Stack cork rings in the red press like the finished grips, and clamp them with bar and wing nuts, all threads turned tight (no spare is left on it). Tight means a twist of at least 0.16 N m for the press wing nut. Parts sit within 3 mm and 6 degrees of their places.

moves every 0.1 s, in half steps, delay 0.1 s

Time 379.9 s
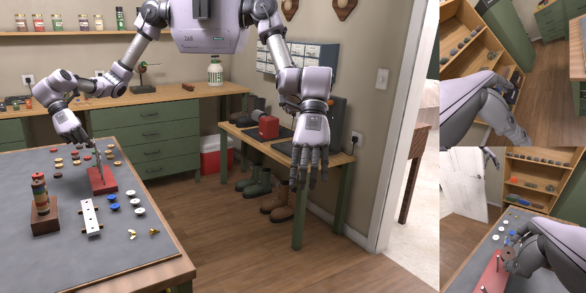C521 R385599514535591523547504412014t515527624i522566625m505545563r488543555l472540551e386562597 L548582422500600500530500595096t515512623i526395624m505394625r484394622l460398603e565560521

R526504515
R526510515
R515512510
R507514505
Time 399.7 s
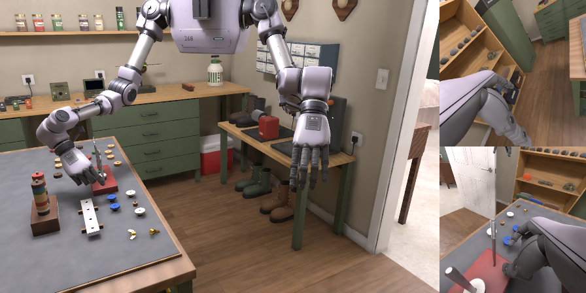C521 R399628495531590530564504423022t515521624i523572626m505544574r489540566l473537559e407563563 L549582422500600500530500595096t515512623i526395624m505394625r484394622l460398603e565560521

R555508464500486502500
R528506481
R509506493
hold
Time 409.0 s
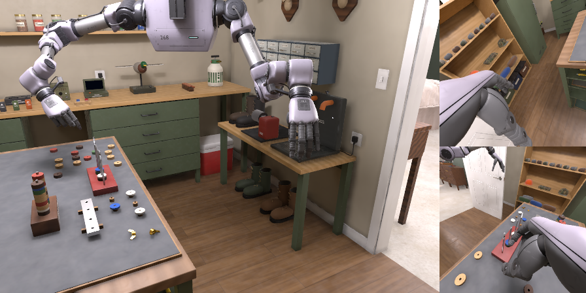C521 R357594550530591530564504423022t515521624i523572626m505544574r489540566l473538559e316512624 L554583469500600500506500600096t515512623i526395624m505394625r484394622l460398603e545560571

hold
hold
hold
hold
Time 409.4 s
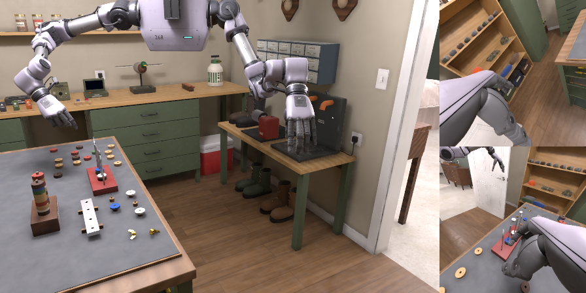C521 R356594550530591530566504425022t515521624i523572626m505544574r489540566l473538559e315512623 L554582473500600500504500600096t515512623i526395624m505394625r484394622l460398603e544560573

hold
hold
R493520509
R486544520500502500500
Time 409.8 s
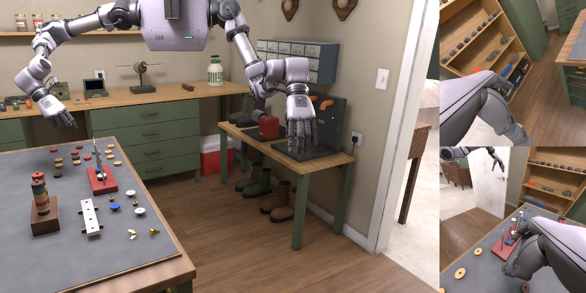C521 R355594550529591530566504425022t515521624i523572626m505544574r489540566l473538559e315514624 L554582473500600500504500600096t515512623i526395624m505394625r484394622l460398603e544560573

R483564530
R477576535500502500500
R478582537500504500500
R478582537
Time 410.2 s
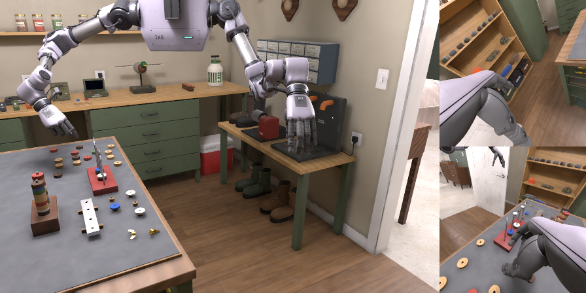C521 R351609557531590530564503424022t515521624i523572626m505544574r489540566l473538559e321528631 L554582473500600500504500600096t515512623i526395624m505394625r484394622l460398603e544560573

R476584537500502502500
R475578535500504502500
R479566530
R485548526
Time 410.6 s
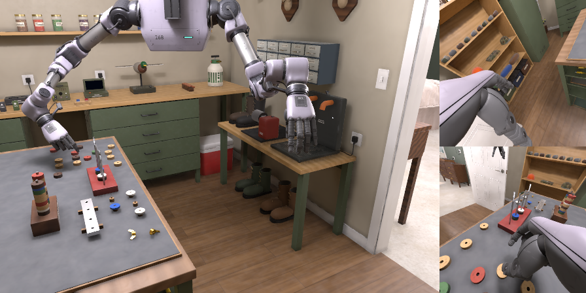C521 R346627565531590529562504422022t515521624i523572626m505544574r489540566l473538559e329540635 L554582473500600500504500600096t515512623i526395624m505394625r484394622l460398603e544560573

R491526511
R496512502
hold
hold
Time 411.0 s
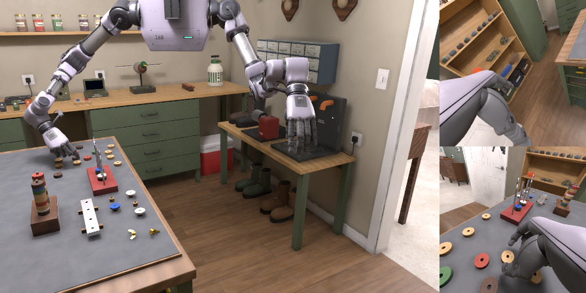C521 R344632567531591529562504422022t515521624i523572626m505544574r489540566l473538559e331543635 L554582473500600500504500600096t515512623i526395624m505394625r484394622l460398603e544560573

hold
R506514495502502500500
R509528491
R509530491
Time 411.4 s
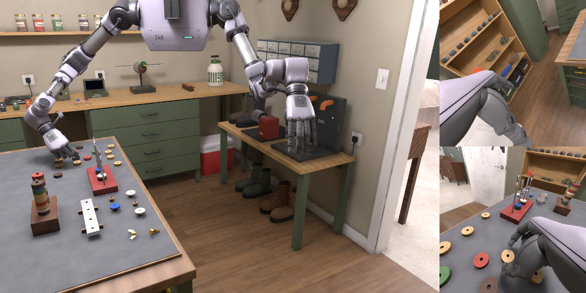C521 R346635566531590529562504421022t515521624i523572626m505544574r489540566l473538559e334547634 L554582473500600500504500600096t515512623i526395624m505394625r484394622l460398603e544560573

R504526496t500502500i500498500
R500520498t500505500i500494500
R500512500
Rt500504500i500494500
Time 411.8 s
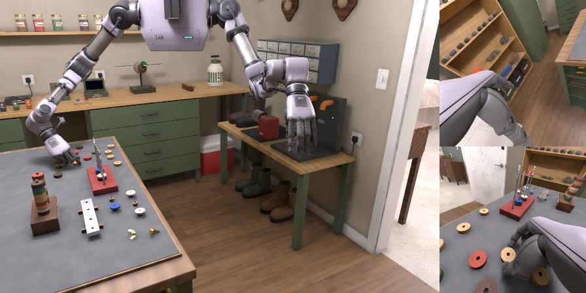C521 R346639565531590530562504421016t515524624i522567626m505544574r489540566l473538559e337551632 L554582473500600500504500600096t515512623i526395624m505394625r484394622l460398603e544560573

Rt500504500i500496500
Rt500503500i500496499
Rt500507498i499492497m500500498r500500498l500500498
R500498500t501511497i499488496m500500497r500500497
R500492500i499489497m500500497l500500497
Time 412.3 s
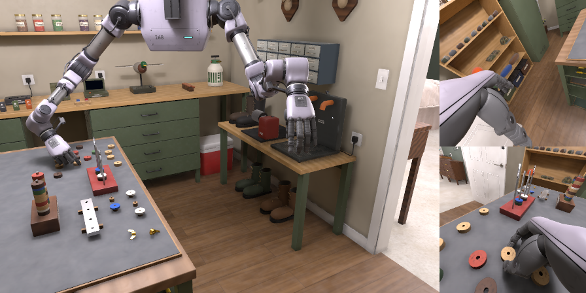C521 R346639565531590529562504421014t514525624i522565625m505544573r489540564l473538558e337551632 L554582473500600500504500600096t515512623i526395624m505394625r484394622l460398603e544560573

R500482498t502512497i499489497m500500497r500500497
R500464498m500500497r500500497l500500498
R505448493m500500497l500500498
R521442472500502500500m500500497r500501497l500500498
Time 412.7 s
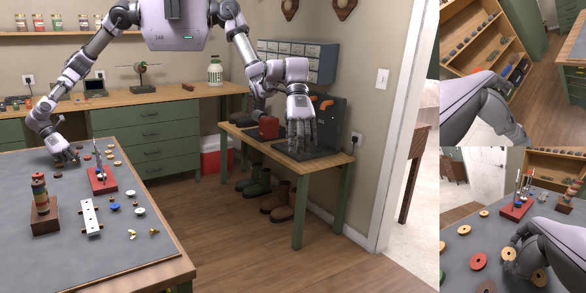C521 R346633565531590529562505421013t514526624i522565625m505544569r489540561l473538555e332545634 L554582473500600500504500600096t515512623i526395624m505394625r484394622l460398603e544560573

R539444450500506500500
R551450434500506500500m500500497r500501497l500501498
R555454430500506500500
R555458430500508498500m500500497r500501498l500501498
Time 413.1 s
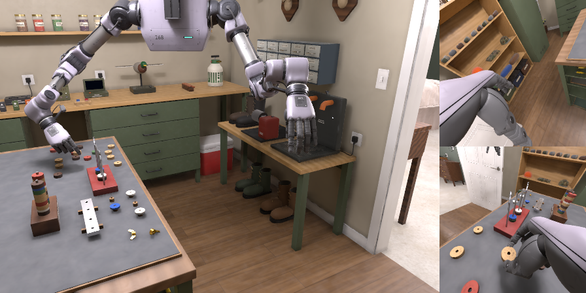C521 R355622554531591529559505419013t514526624i522565625m505544565r488541557l473538553e333547631 L554582473500600500504500600096t515512623i526395624m505394625r484394622l460398603e544560573

R555458428500508498500
R555460428498506500500
R555460430498506500500t503511498m500501499r500501500l500501499
R555458430500508500500
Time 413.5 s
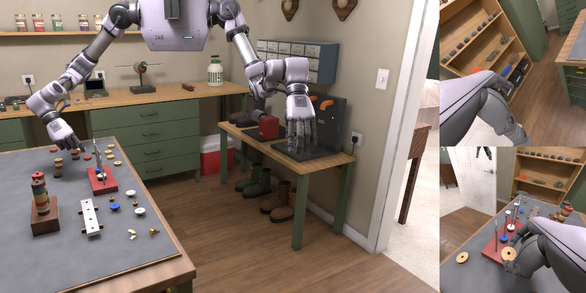C521 R367613538533591526555504416013t514526624i522565625m505544563r488542556l473539551e342557623 L554582473500600500504500600096t515512623i526395624m505394625r484394622l460398603e544560573

R555458428500508500500
R555460430500506500500
R553460432500506500500
R546462439500506500500
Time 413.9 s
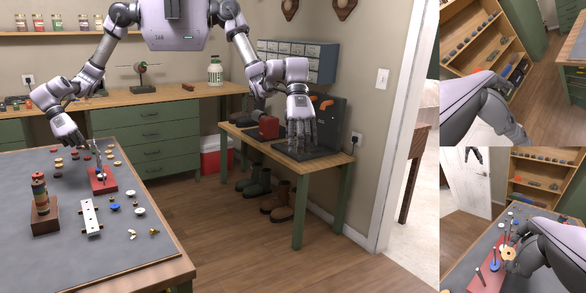C521 R379603522535590525550505413014t515526624i522565625m505545563r488543556l472540551e356567609 L554583473500600500504500600096t515512623i526395624m505394625r484394622l460398603e544560573

R533470454500504500500
R520486476
hold
hold
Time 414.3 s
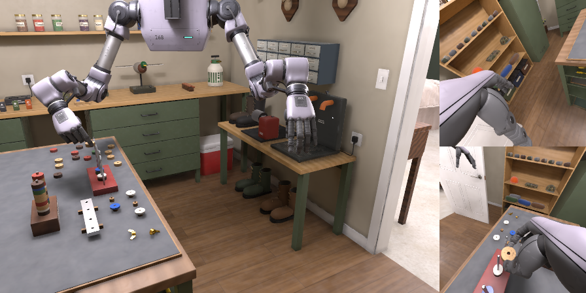C521 R385598514536590524548504412014t515526624i522565625m505545563r488543556l472540551e363569602 L554582473500600500504500600096t515512623i526395624m505394625r484394622l460398603e544560573

hold
R500502500
hold
hold
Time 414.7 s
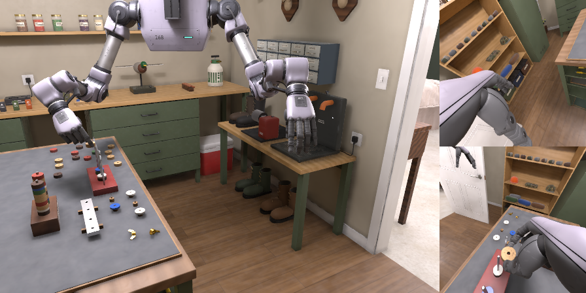C521 R385599514535590524548504412014t515526624i522565625m505545563r488543556l472540551e363569602 L554582473500600500504500600096t515512623i526395624m505394625r484394622l460398603e544560573

hold
R513502509
R524504516
R524508516
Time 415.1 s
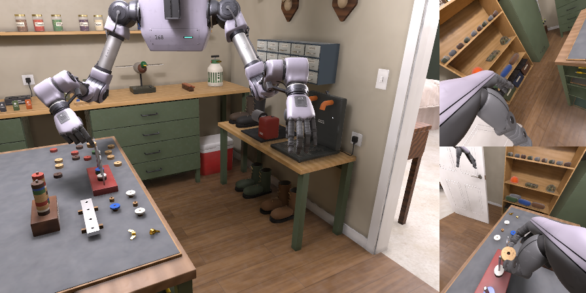C521 R388599516536590524548504412014t515526624i522565625m505545563r488543556l472540551e365570604 L554582473500600500504500600096t515512623i526395624m505394625r484394622l460398603e544560573

R515512508
R508514503
R504516502
R500518500
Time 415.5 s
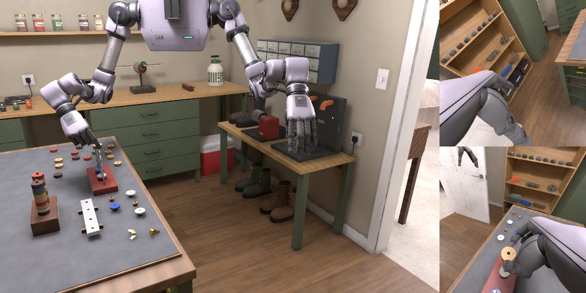C521 R390602517536590524548504412014t515526624i522565625m505545563r488543556l472540551e368572605 L554582473500600500504500600096t515512623i526395624m505394625r484394622l460398603e544560573

R498522500
R500528500
R500536500
R500552500
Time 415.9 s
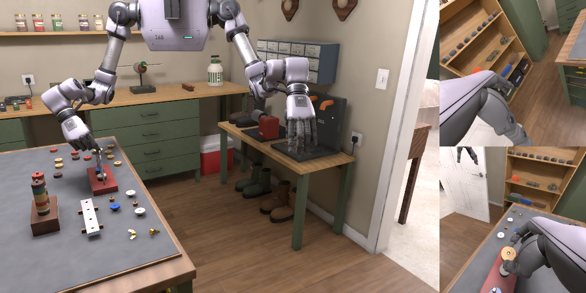C521 R390608517536590524548505412014t515526624i522565626m505545563r488543556l472540551e370572606 L554582473500600500504500600096t515512623i526395624m505394625r484394622l460398603e544560573

R500564500
R500568500
R500564500
R498548500
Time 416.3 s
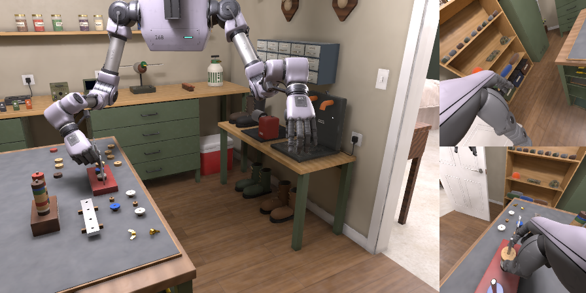C521 R390622517536590524548505412014t515526624i522565626m505545563r488543556l472540551e374574605 L554582473500600500504500600096t515512623i526395624m505394625r484394622l460398603e544560573

R500534500t501509498i499491498
R500520500t501503499i500497499
R500510500t500499500i500500499
Ri500501500
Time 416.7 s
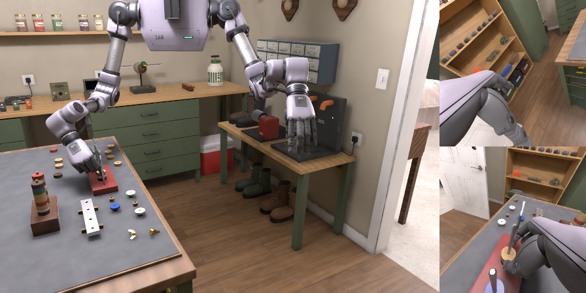C521 R390627517536590524548504412015t515525624i522566625m505545563r488543556l472540551e375574604 L554582473500600500504500600096t515512623i526395624m505394625r484394622l460398603e544560573

Rt500499500
Rt500499500i500501500
Rt500497500i500502500
Rt500496500i500505500m500499503r500499503l500499502
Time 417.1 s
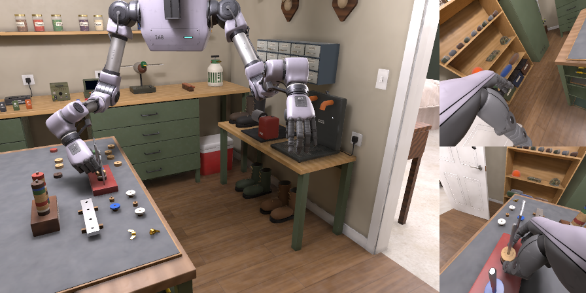C521 R390627517536590524548504412018t515523624i522568626m505545563r488543556l472540551e375574604 L554582473500600500504500600096t515512623i526395624m505394625r484394622l460398603e544560573

Rt500497500m500499506r500499505l501498505
Rr500499505l501498506
R496498498m500500506r500499505l500499505
R477488488m500500506r500499504l500500504
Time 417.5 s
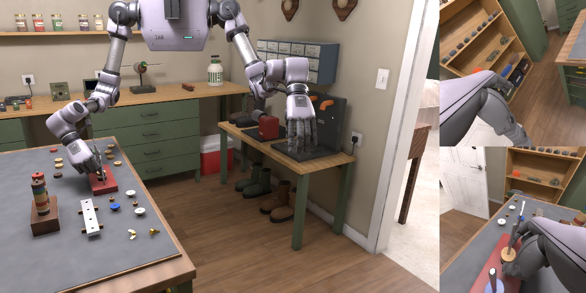C521 R390627517536590524548504412022t515521624i523572626m505544569r488542562l473538557e375574604 L554582473500600500504500600096t515512623i526395624m505394625r484394622l460398603e544560573

R454476481r500498504
R428470485m500500503
R414474501
R411490529
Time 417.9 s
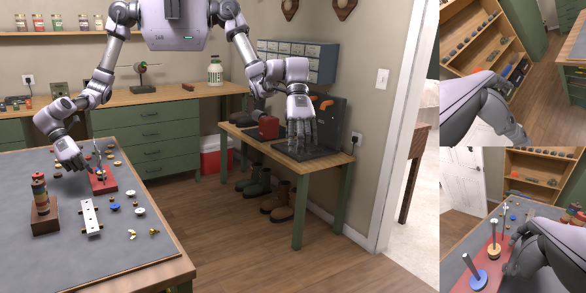C521 R376622514535590524548504412022t515521624i523572626m505544574r489540566l473538559e363569602 L554582473500600500504500600096t515512623i526395624m505394625r484394622l460398603e544560573

R419508557
R427516572
R429518574
R429518574
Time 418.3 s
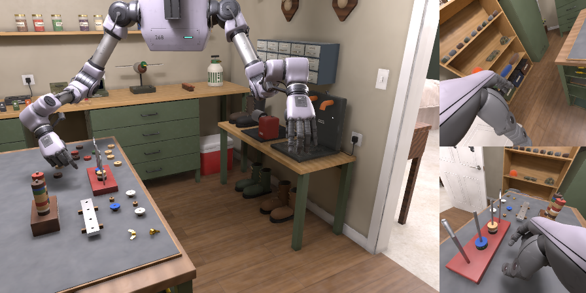C521 R359624528535590524548504412022t515521624i523572626m505544574r489540566l473538559e348562613 L554582473500600500504500600096t515512623i526395624m505394625r484394622l460398603e544560573

R427518576
R425518576
R427518574500502500500
R431518572
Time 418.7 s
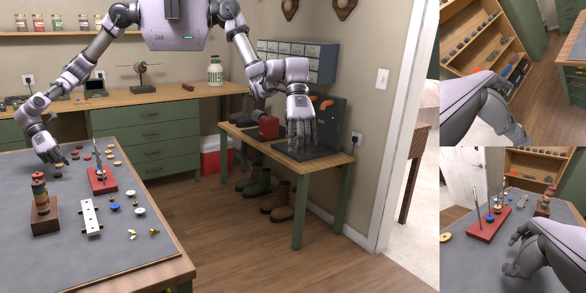C521 R343628544536590523547504412022t515521624i523572626m505544574r489540566l473538559e336551623 L554582473500600500504500600096t515512623i526395624m505394625r484394622l460398603e544560573

R429518574
R440512563
R455508547
R475506527
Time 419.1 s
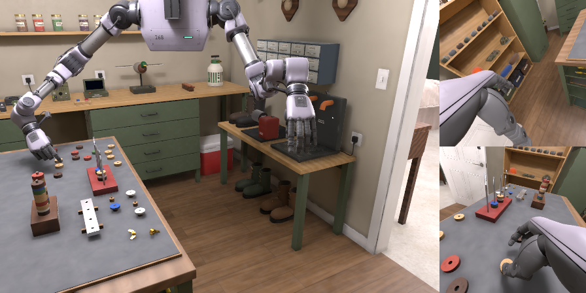C521 R330631558536590523547504412022t515521624i523572626m505544574r489540566l473538559e330543628 L554582473500600500504500600096t515512623i526395624m505394625r484394622l460398603e544560573

R491504509
R500504500
hold
hold
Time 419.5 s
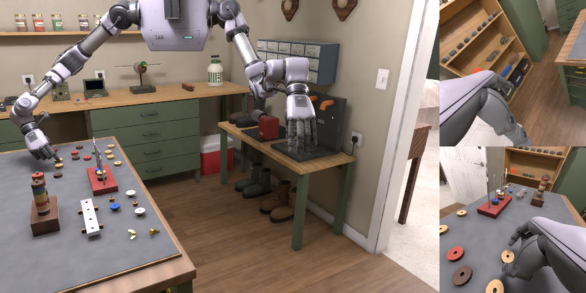C521 R329632559536590523547504412022t515521624i523572626m505544574r489540566l473538559e330543627 L554582473500600500504500600096t515512623i526395624m505394625r484394622l460398603e544560573

hold
R505514493
R509526489
R509532491
R502528496t500502500i500498500
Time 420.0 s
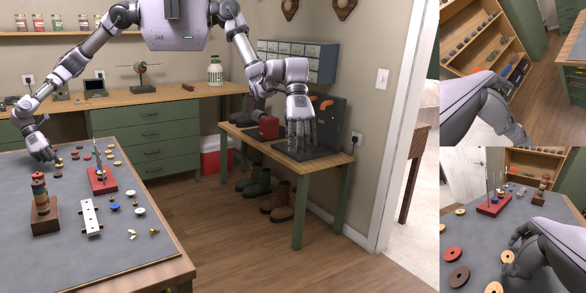C521 R330636558536590523547504412022t515521624i523572626m505544574r489540566l473538559e333548625 L554582473500600500504500600096t515512623i526395624m505394625r484394622l460398603e544560573

R500518498t500505500i499494500
R500510500
Rt500504500i499494500
Rt500504500i500499500
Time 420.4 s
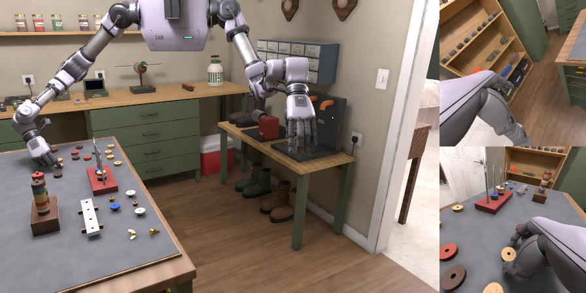C521 R330639558536590523547504412016t515525624i522567626m505544574r489540566l473538559e335551623 L554582473500600500504500600096t515512623i526395624m505394625r484394622l460398603e544560573

Rt501502500i500496499
Rt501506499i500492498m500500498r500501498l500500499
Rt501510497i499488496m500500497r500500497l500500497
R500492500t501511497m500500497r500500497
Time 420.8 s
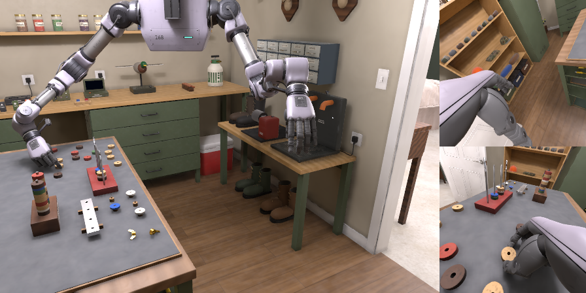C521 R330639557536590523547504412014t515526624i522565626m505544572r489540564l473538558e335551623 L554582473500600500504500600096t515512623i526395624m505394625r484394622l460398603e544560573

R500482500t501513497i499488497m500500497r500500497l500500498
R500462498m500500497r500500497l500500498
R510444495m500500497r500500497l500500498
R532438479m500500497r500500497l500500498
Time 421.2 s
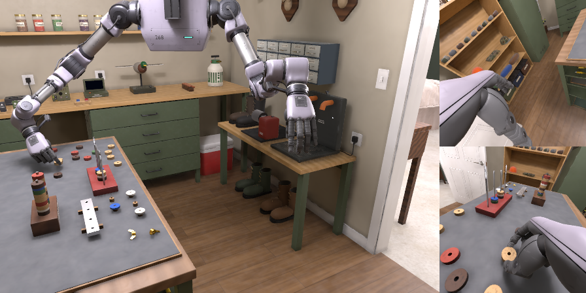C521 R331631557535591523547505412013t514526624i522565626m505544569r489540560l473538555e330544627 L554582473500600500504500600096t515512623i526395624m505394625r484394622l460398603e544560573

R559438464
R574446456t503512497i499488496m500500497r500501498l500501498
R577448452
R579452452m500500497r500501498l500501498
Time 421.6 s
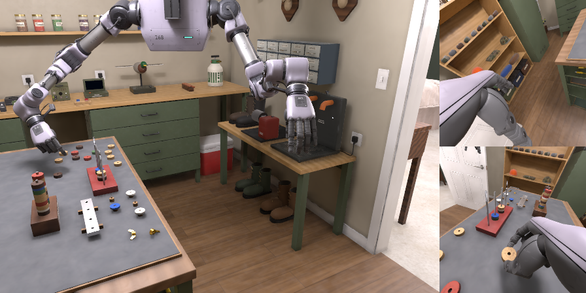C521 R346619548535591524547505412013t514526624i522565626m505544565r488541558l473539553e328541629 L554583473500600500504500600096t515512623i526395624m505394625r484394622l460398603e544560573

R579452452
R579452450
R577452450m500501499r500502499l500501499
R577452452498498500500
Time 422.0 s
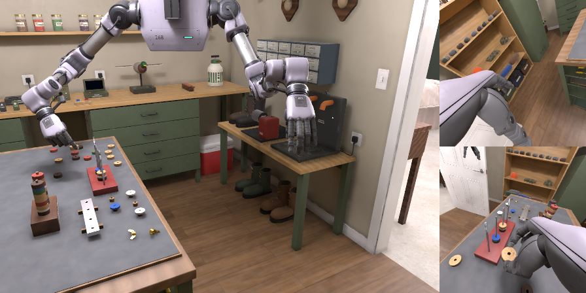C521 R363608537535591524547505412013t514526624i522565626m505544563r488542556l472539551e334549626 L554582473500600500504500600096t515512623i526395624m505394625r484394622l460398603e544560573

R577452452
R566458459500500498500
R555464466
R528482483
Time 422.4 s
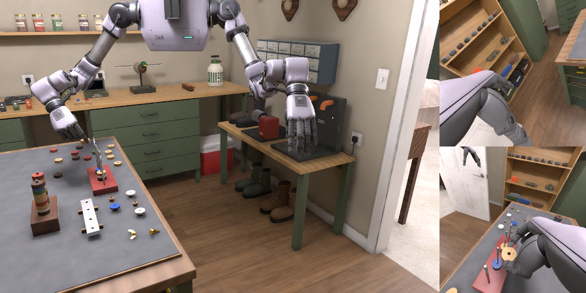C521 R377599528536591523547504412014t514526624i522565626m505545563r488543555l472540551e346560619 L554582473500600500504500600096t515512623i526395624m505394625r484394622l460398603e544560573

R510496495
R500502500
hold
hold
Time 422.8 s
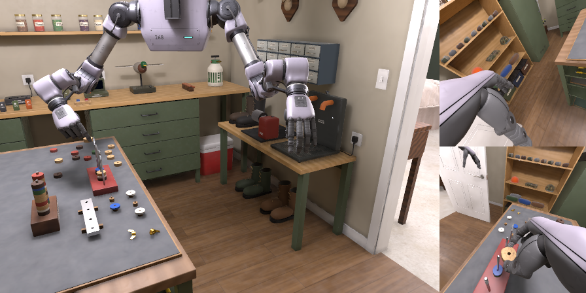C521 R378598527536590523547504412014t514526624i522565626m505545563r488543555l472540551e347562618 L554582473500600500504500600096t515512623i526395624m505394625r484394622l460398603e544560573

hold
R513502507
R526506513
R526510515
R517512510
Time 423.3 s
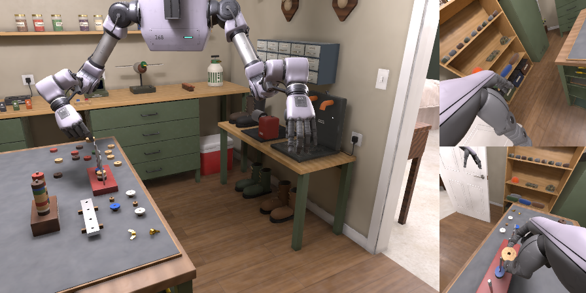C521 R382599529536590523547504412014t514526624i522565626m505545563r488543555l472540551e350564620 L554582473500600500504500600096t515512623i526395624m505394625r484394622l460398603e544560573

R509514505
R502516502
R500520500
R500522500
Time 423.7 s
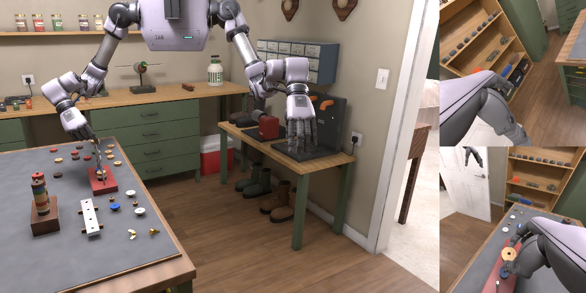C521 R383603530536590523547504412014t514526624i522565626m505545563r488543555l472540551e353566621 L554582473500600500504500600096t515512623i526395624m505394625r484394622l460398603e544560573

R500528500
R500536500500500502500
R500550500
R500562500
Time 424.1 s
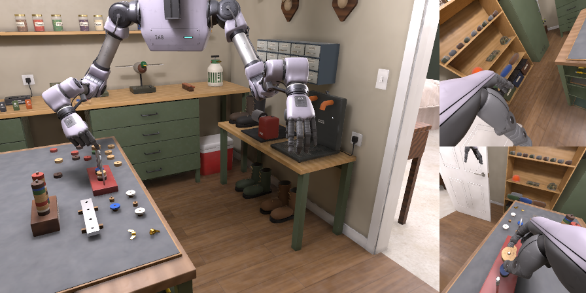C521 R383610530535591523547504412014t514526624i522565626m505545563r488543555l472540551e358568620 L554582473500600500504500600096t515512623i526395624m505394625r484394622l460398603e544560573

R500568500
R500564500
R500550500
R500534500t502509498i499491497
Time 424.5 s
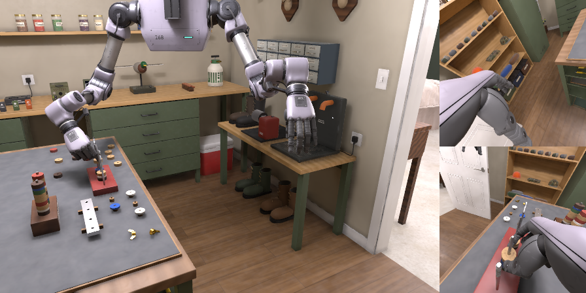C521 R384624530535591523547504412014t514526624i522565626m505545563r488543555l472540551e364571619 L554582473500600500504500600096t515512623i526395624m505394625r484394622l460398603e544560573

R500520500t501503499i500497499
R500508500t500499500i500501500
R498502500500500500500
Ri500501500
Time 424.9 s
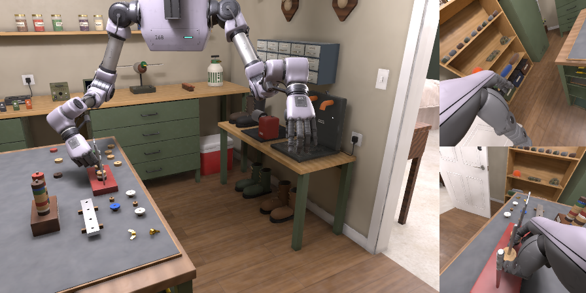C521 R384627530535591523547504412016t514524624i522566626m505545563r488543555l472540551e365572618 L554582473500600500504500600096t515512623i526395624m505394625r484394622l460398603e544560573

Rt500499500
Rt500497500i500503500
Rt500495500i500506500m500499503r500499503l500499502
Rt501497500i501505500m500499506r500497506l500498505
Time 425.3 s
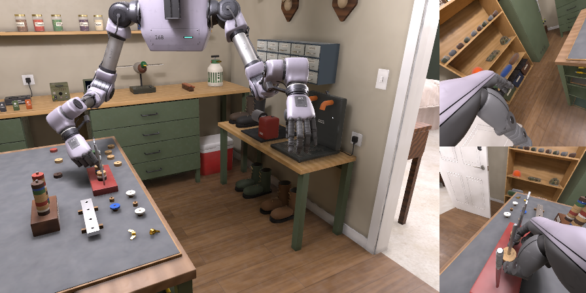C521 R383627530535591523547504412019t514523624i522568626m505545563r488543556l472540551e365572618 L554582473500600500504500600096t515512623i526395624m505394625r484394622l460398603e544560573

Rt501499500m500500506r500497507l501498506
R498498498m500500506r500499506l500499505
R481490490m500500505r500500504l500500504
R462480482m500499504r500500503
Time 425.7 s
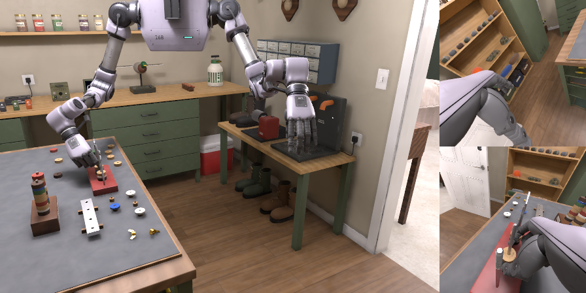C521 R383627530535591523547504412023t515520624i523573626m505544571r489540564l473538557e364571618 L554582473500600500504500600096t515512623i526395624m505394625r484394622l460398603e544560573

R441474478500502500500
R423476480500506500500
R415492497500514500500m500500501
R413508517500520500500
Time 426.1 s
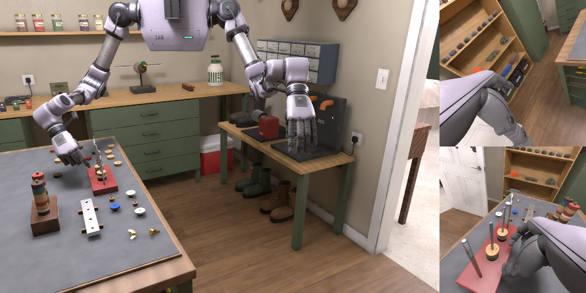C521 R369622526536591522545504411022t515521624i523573626m505543574r489540566l473538559e352565615 L554582473500600500504500600096t515512623i526395624m505394625r484394622l460398603e544560573

R417522535500524500500
R419528537500524500500
R420530539500524500500
R424528538500524500500
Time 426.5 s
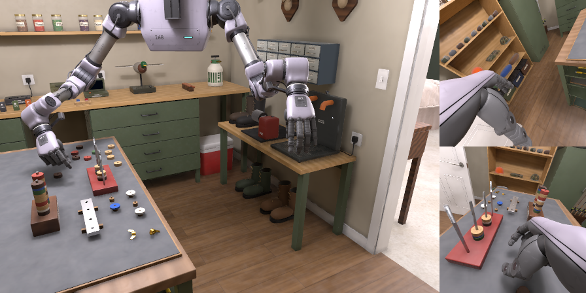C521 R351627532540590516528505404022t515521624i523573626m505543574r489540566l473538559e341556623 L554582473500600500504500600096t515512623i526395624m505394625r484394622l460398603e544560573

R435522533500522502500
R452514523500516502500
R477508512500508500500
R492506505
